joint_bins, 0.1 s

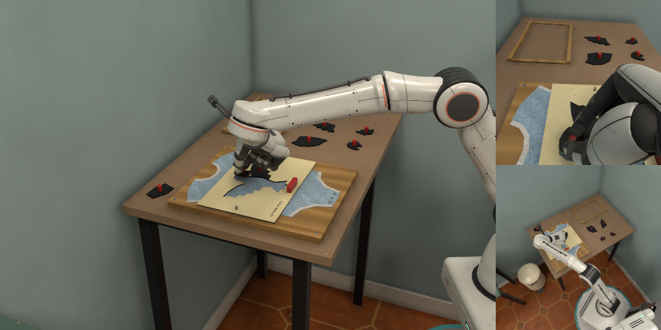R joints 4 28 76 -76 99 115, 691 -238 62, 39 -31 -87, -66 -75 -2, 0, tips 21 52 176, 23 81 178, 9 62 95, -14 59 85, -30 57 77. Torso joints 301. Base. Camera 651 978 745, 2 -87 -49, -100 -1 -3

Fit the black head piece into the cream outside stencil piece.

128 128 128 128 128 128 0 128 128 128 128 128 128 128 128 128 128 128 128 128 128 128 128 128 128 128
